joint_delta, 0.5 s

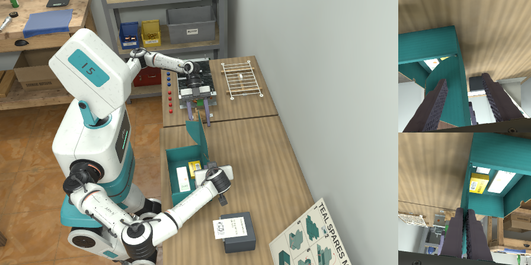R joints 99 45 -98 92 -38 63 -68, 459 -48 168, -16 76 -63, -98 -21 0, 7. L joints 90 79 -84 113 -49 62 -54, 424 201 167, 15 -75 -64, 98 19 0, 59. Torso joints 278. Base. Camera 505 -938 1212, -6 72 -69, 100 3 -5

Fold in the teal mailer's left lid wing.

R499500492506489487510493 L526439471545452432594501 T501 B500500500
